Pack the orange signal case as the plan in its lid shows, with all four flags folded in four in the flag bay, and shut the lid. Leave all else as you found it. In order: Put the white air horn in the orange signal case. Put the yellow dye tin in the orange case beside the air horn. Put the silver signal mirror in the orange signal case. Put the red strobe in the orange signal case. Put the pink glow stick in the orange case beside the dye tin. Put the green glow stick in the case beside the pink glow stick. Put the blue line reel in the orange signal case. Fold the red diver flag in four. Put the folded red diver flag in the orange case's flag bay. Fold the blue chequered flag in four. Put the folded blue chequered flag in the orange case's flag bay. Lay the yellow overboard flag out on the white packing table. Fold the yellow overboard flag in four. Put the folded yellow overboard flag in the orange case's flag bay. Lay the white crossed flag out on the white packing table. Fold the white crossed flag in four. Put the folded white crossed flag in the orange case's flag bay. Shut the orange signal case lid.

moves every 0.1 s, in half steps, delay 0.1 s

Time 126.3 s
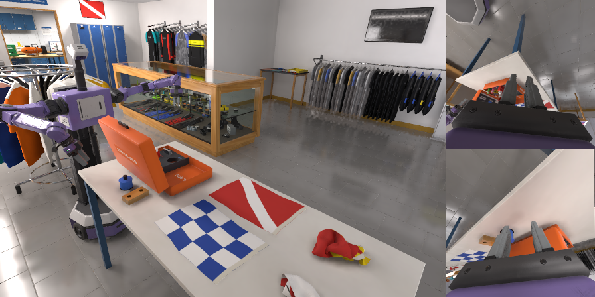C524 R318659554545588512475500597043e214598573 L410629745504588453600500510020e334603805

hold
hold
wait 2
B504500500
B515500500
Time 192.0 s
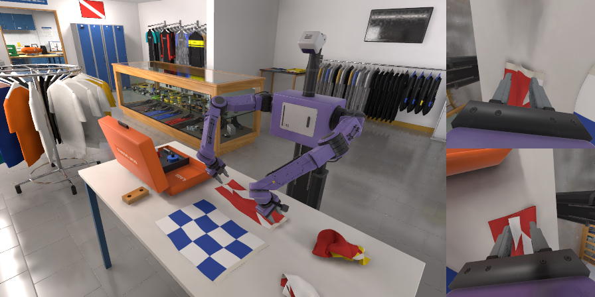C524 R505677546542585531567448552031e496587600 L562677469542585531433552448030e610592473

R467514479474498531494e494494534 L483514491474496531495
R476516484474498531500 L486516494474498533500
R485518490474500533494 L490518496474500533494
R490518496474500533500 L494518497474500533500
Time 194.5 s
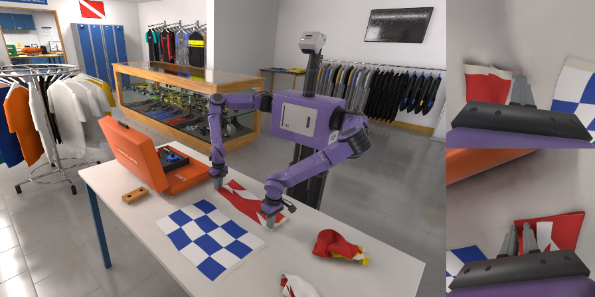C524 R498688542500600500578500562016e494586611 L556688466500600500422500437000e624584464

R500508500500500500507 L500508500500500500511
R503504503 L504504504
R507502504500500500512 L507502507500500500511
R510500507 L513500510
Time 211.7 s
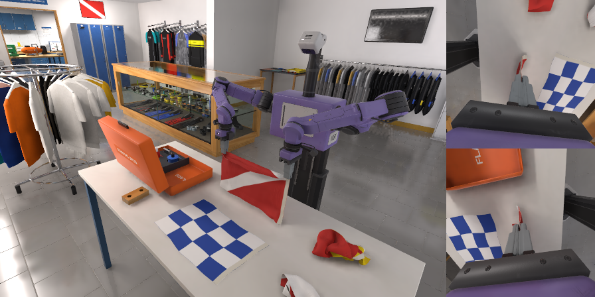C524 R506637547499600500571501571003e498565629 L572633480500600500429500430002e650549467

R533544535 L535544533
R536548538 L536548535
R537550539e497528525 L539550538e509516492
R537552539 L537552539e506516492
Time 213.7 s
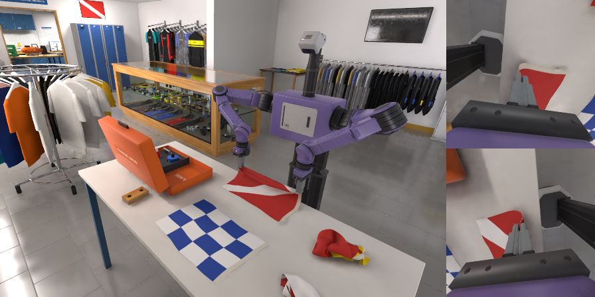C524 R530671571499600500571500571003e498580640 L596667504500600500429500430002e648559463

hold
R497500497 L497500494
R494502494 L493502490
R488504487 L483506483
R483508483 L476508475
R478510477 L470512468
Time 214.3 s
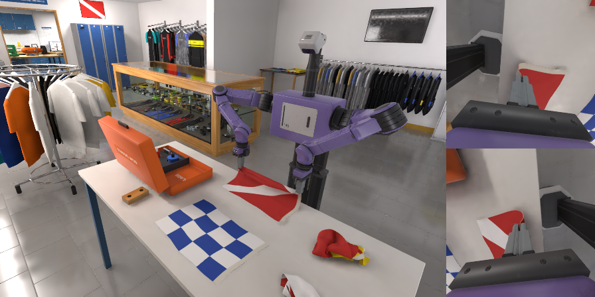C524 R529671571499600500571500571003e498580639 L595667503500600500429500430002e647560463

R475514471 L464516462
R474516470 L463522461e483520494
R474520470e492506472 L463524461e479524495
R472524471 L464528460e480526494
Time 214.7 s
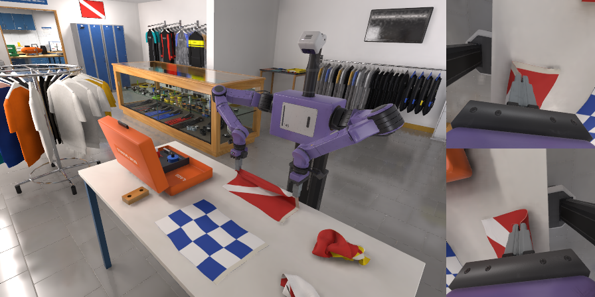C524 R525673567500600500571500571003e496579635 L590669498500600500429500430002e645561462

R474526473 L465532461e479526495
R475528474 L467536465e476528495
R479532475 L470538468
R479534478500500500500 L474540470
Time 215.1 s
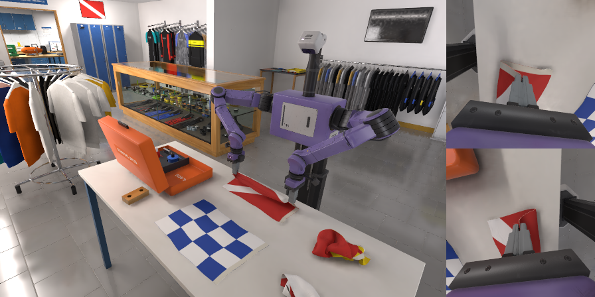C524 R521677562500600500571500571003e495581631 L585674492500600500429500430002e641565461

R483536480 L477542473
R486534483 L481542477
R489534486 L483542480
R490532490 L486540486
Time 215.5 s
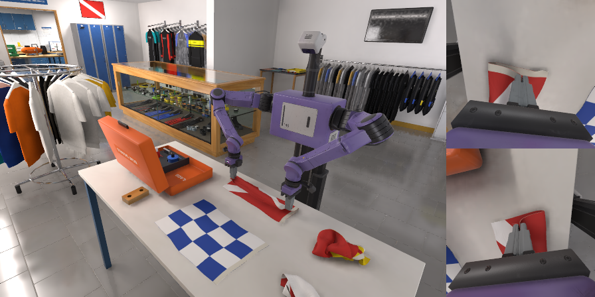C524 R518682559500600500571500571003e494582626 L581680488500600500429500430002e637570461

R492530491 L489538488
R494528494 L492532491
R496522496 L496528493e489526500
R497518497 L497522494
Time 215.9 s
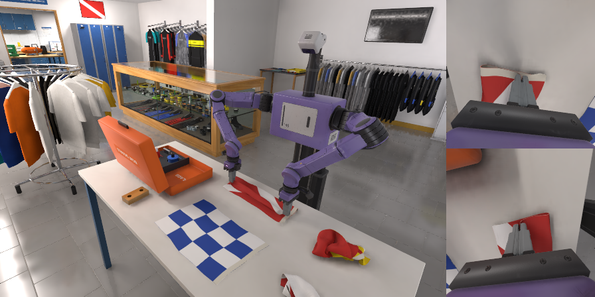C524 R517687557500600500571500571003e494584622 L579686486500600500429500430002e634573461

R499512499 L497516497
R499508499
L499504499
hold
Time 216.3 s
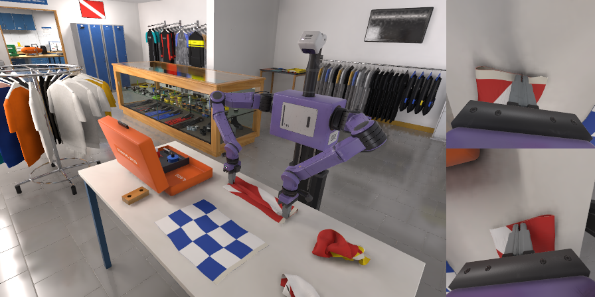C524 R517689557500600500571500571003e494585621 L578689485500600500429500430002e634576461

hold
hold
R499502499500500500510 L500504497500500500510
R496502496500500500509 L497504494
R493504493500500500516 L495504491500500500521
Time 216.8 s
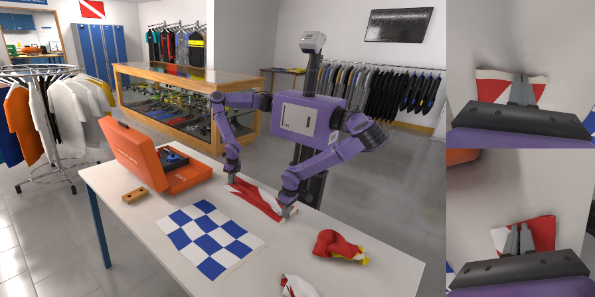C524 R517690557500600500571500571013e494585621 L578689485500600500429500430012e634576461

R490502490 L490500490
R488502487500500500524 L487500490500500500512
R488502487 L486500488
R486502486500500500512 L485500487500500500512
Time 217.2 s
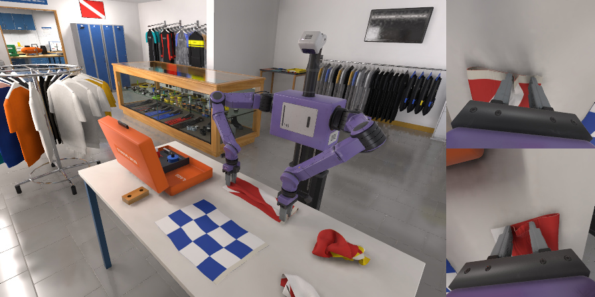C524 R515690556500600500571500571036e494585620 L577690484500600500429500430035e633576461

R486502486 L485500484
R486502486500500500512e499504493 L486500486
R483502485e499506493
R488502487e499504493 L494500494
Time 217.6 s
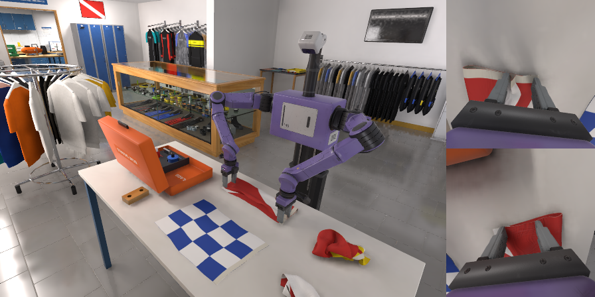C524 R513690553500600500571500571060e494585618 L574690482500600500429500430048e632577461

R489502491e502504496
hold
hold
R499502499
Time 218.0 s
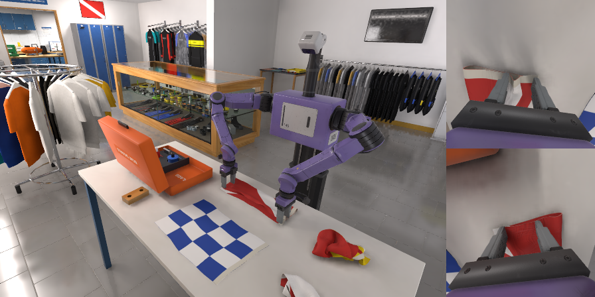C524 R512690552500600500571500571060e494586618 L574690481500600500429500430048e632577461

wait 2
R500496500 L500494500
R500488500500502500500 L500486500
R501476499500504500500 L499472499
R506466497500506500500 L499462496e516480499
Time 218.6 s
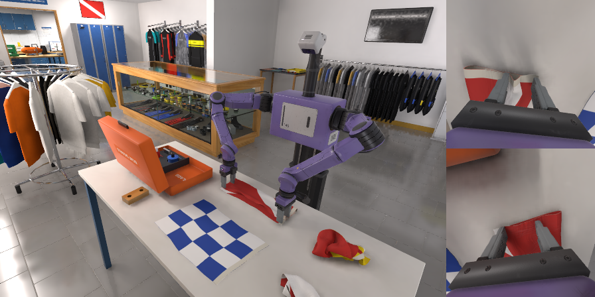C524 R512689552500600500571500570060e494585618 L574689481500600500429500430047e632576461

R513460493500512500500 L495452486e518476499
R519462488500520500500 L492450474500500500504e523480498
R529468481500532500500 L485454461e520484498
R534476475500540500503 L480460450e513490499
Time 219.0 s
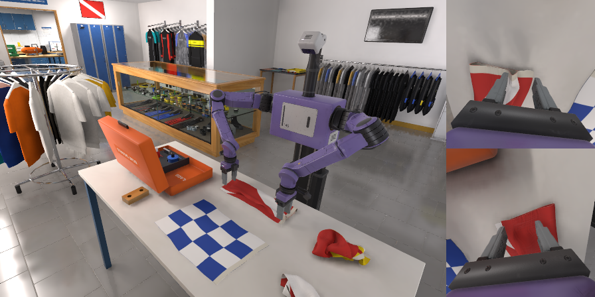C524 R513683551500600500576500565060e494583619 L573682479500600500429500430051e635573461

R540482473500546500500 L477464442e510494499
R542486471500548500500 L475468436499500499504e507498499
R544486471500550500500 L475468433e504500499
R544488471500550500500 L475470433
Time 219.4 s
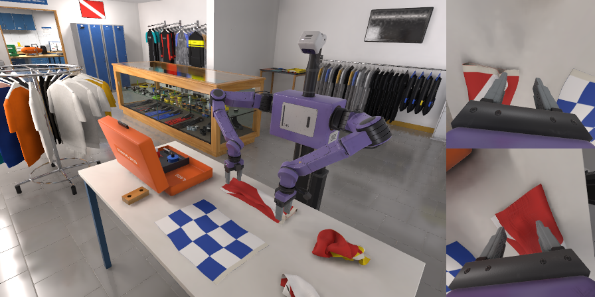C524 R519680546500600500589500545063e494580614 L569676470500600500429500430055e637572461

R544488471500550500500 L475470433
R543488470500550500503e508494456 L476470434500500500504
R543488470499550499500 L476472440
R543488470499550499500 L480476447
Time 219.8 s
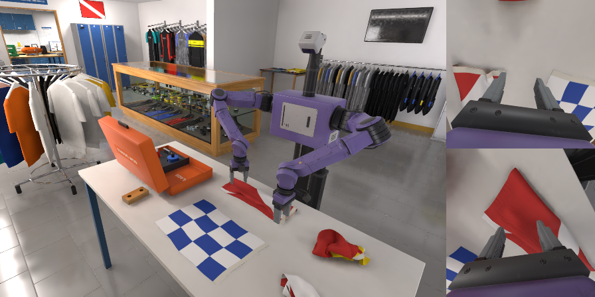C524 R526678542499600500598501520066e495578606 L565671460500600500429500430059e637572461

R544488471499550499500 L483482459
R544490471500550500500 L488486470
R543492470501550499500
R543496470501550499500e515494452 L497496491
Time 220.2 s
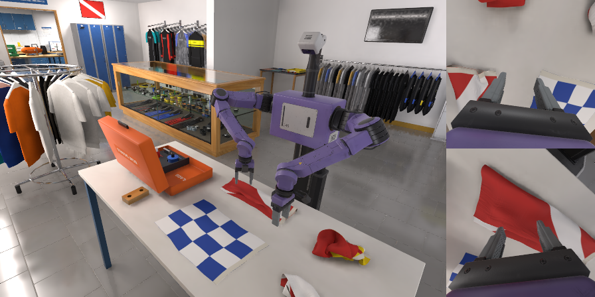C524 R533677537500600500600500493066e497577600 L563668453500600500429500430059e636573461

R542500468500550500500e515500455
R543504470500548500500
R540508470500548500500
R539508468500550500500
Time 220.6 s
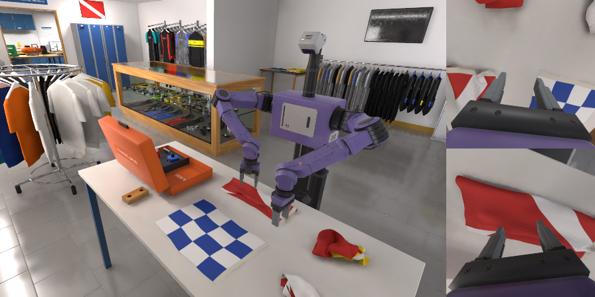C524 R539677532500600500594500467066e499576592 L562668453500600500429500430059e635573461

R539510468500550500500
R539510468499550499500e524502455
R537510473499546499500e522506459
R533508474499540499500e521508464
